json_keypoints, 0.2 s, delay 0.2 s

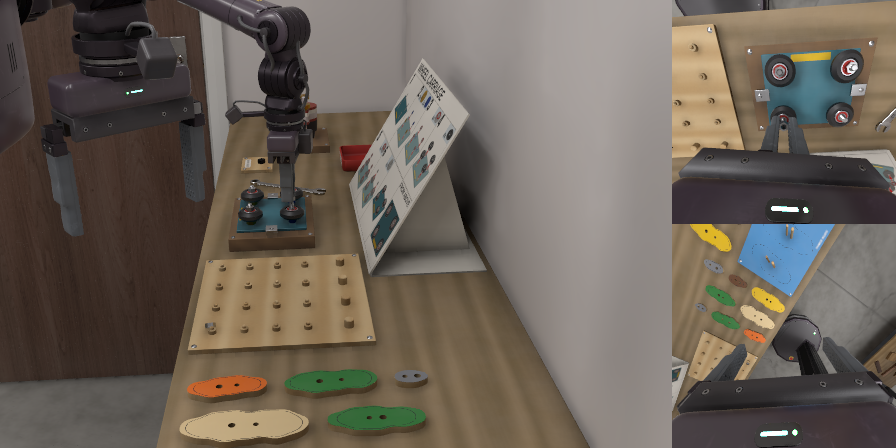R 373 -261 312, 0 0 -100, -74 -68 0, 110. L 437 377 77, 0 0 -100, 4 100 0, 12. Base. Camera 589 -914 571, -5 92 -39, 100 4 -2
{"right": {"points": [373.5, -260.3, 432.4, 421.2, -216.8, 312.1, 325.4, -304.8, 312.6]}, "left": {"points": [437.5, 376.4, 197.5, 437.9, 392.8, 77.5, 436.6, 360.7, 77.4]}, "base": [0.0, 0.0, 0.000]}

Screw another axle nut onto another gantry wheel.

{"right": {"points": [373.6, -260.5, 432.3, 421.2, -217.0, 312.1, 325.5, -304.9, 312.5]}, "left": {"points": [437.8, 376.4, 187.3, 438.2, 390.7, 67.3, 437.0, 362.7, 67.2]}, "base": [-0.2, 0.1, 0.000]}
